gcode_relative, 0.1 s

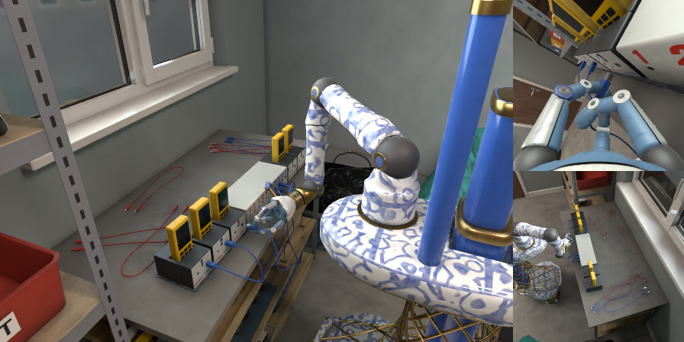R 433 84 817, 45 88 -17, 4 -21 -98, 12, tips 0 -4 142, -18 -10 95, -4 17 146. Base. Camera -22 894 1501, 43 -77 -47, -88 -46 -4

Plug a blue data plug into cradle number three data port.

G91 G1 X3.2 Y-0.1 Z-1.2 A-0.1 B-0.3 C-0.4 S12.6
